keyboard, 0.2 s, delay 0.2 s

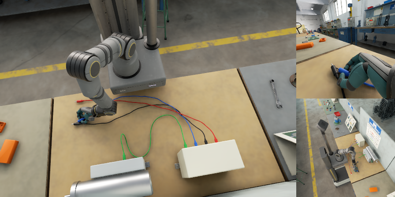R -392 918 285, -55 64 -53, -69 0 72, 5, tips 16 24 91, 15 48 92, 5 37 62. Base. Camera 918, -3 91 41, 100 3 0

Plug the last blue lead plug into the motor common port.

> r14 x5 thumb 1 5 -2 index 1 -5 -3 middle 0 0 -1
